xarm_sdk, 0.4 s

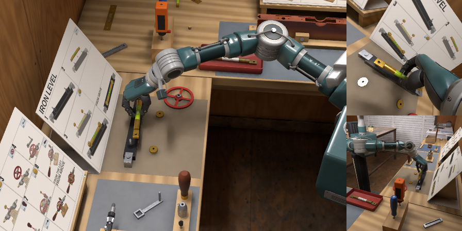R 705 48 86, 0 0 -100, 91 42 0, 12, tips 15 33 124, 23 59 125, 6 60 125, -10 42 56, -22 42 51. Base. Camera 29 1102 1426, 31 -60 -74, -89 -45 -1
arm.set_servo_cartesian([705.1, 48.4, 86.1, 179.9, 0.0, 114.6])
arm.set_gripper_position(102)
arm.move_thumb(15.3, 33.0, 124.0)
arm.move_index(23.2, 59.4, 125.1)
arm.move_middle(5.9, 59.5, 125.0)
arm.move_ring(-9.7, 41.9, 55.8)
arm.move_little(-21.9, 41.5, 50.6)
base.move(0.0, 0.0, 0.0)

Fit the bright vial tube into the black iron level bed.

arm.set_servo_cartesian([714.7, 53.2, 78.5, 179.9, 0.0, 110.6])
arm.set_gripper_position(0)
arm.move_thumb(16.6, 49.0, 118.9)
arm.move_index(22.6, 52.4, 122.6)
arm.move_middle(5.9, 52.5, 121.6)
arm.move_ring(-9.8, 42.1, 55.7)
arm.move_little(-21.5, 41.5, 50.5)
base.move(-0.1, 0.1, 0.0)
